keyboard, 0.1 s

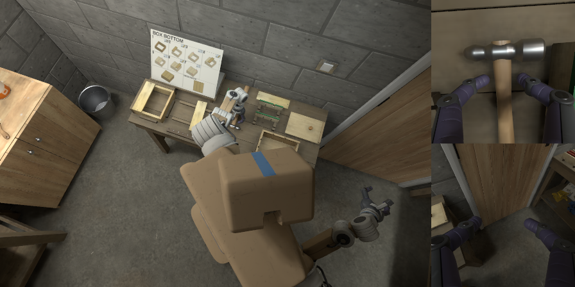R 645 1012 106, 64 57 51, 62 0 -78, 59, tips 0 -38 146, 0 38 147. L 104 1364 599, -6 99 -16, -93 0 36, 38, tips 0 27 146, 0 -27 147. Base. Camera 1385, -1 95 31, 100 1 0

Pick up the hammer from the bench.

R> x1 L> f1
